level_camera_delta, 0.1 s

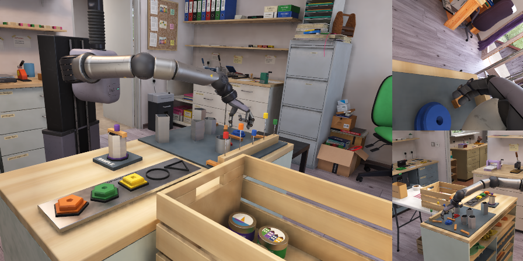R 193 287 1072, 0 100 0, 100 0 -2, 57, tips 12 4 104, 20 74 105, 5 74 106, -8 34 56. Base. Camera 340, 1 28 96, 100 -5 0

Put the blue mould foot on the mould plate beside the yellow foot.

R500501500500500500501t500500500i500500500m500500500r500500500 B500500500
